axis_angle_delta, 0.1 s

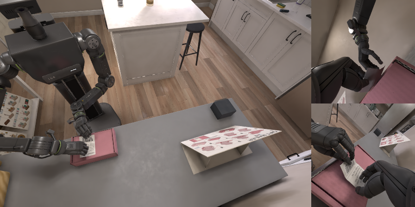R 503 -116 921, -3 -7 -100, 36 93 -8, 19, tips 13 24 105, 17 56 105, 3 55 105, -11 56 102, -23 58 92. L 452 -66 917, 88 3 -47, -47 18 -87, 0, tips 13 -33 103, 18 -42 105, 3 -41 105, -10 -38 101, -23 -40 92. Base. Camera 867 42 1689, -40 37 -84, 60 80 7

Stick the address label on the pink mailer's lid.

right position: 0.4 1.1 -1.5; rotation: 0.51 -0.52 -0.68 0.6; gripper: 1.9; thumb: 0.0 0.0 0.0; index: 0.0 -0.1 0.1; middle: 0.0 0.0 0.1; ring: 0.0 0.0 0.0; little: 0.0 0.0 0.0
left position: 0.0 0.0 0.0; rotation: -0.22 0.85 -0.48 0.1; thumb: -0.3 -1.1 -0.4; index: -0.1 0.9 -0.3; middle: 0.1 0.5 -0.2; ring: 0.0 0.0 0.0; little: 0.0 0.0 0.0
base: 0.0 0.0 0.0
